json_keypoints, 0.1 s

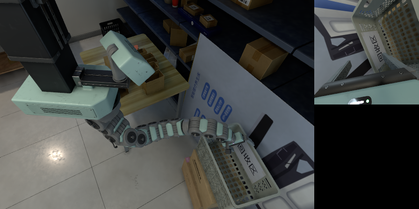R 844 62 1001, 69 6 -72, -72 -6 -70, 110. Base. Camera 386 -441 2024, -5 60 -80, 100 9 0
{"arm": {"points": [760.6, 54.8, 1086.9, 890.4, 65.5, 1046.0, 797.4, 57.9, 955.5]}, "base": [0.0, 0.0, 0.000]}

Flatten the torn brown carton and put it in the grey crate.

{"arm": {"points": [760.0, 54.8, 1086.4, 889.8, 65.4, 1045.6, 796.8, 57.8, 955.0]}, "base": [-17.0, 16.3, 0.011]}
